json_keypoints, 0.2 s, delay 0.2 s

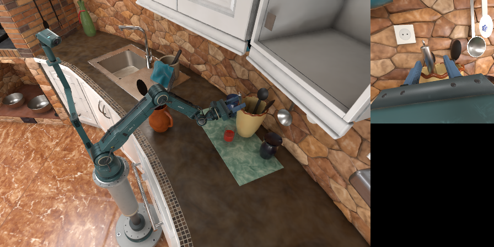R 678 -194 237, 85 -36 37, -42 -90 8, 55. Camera -35 -649 921, 42 54 -73, 79 -62 0
{"arm": {"points": [575.3, -150.2, 192.5, 693.5, -160.3, 234.1, 662.2, -227.8, 239.8]}}

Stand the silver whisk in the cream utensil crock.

{"arm": {"points": [546.5, -140.7, 222.2, 671.5, -149.7, 231.2, 643.5, -217.8, 243.1]}}
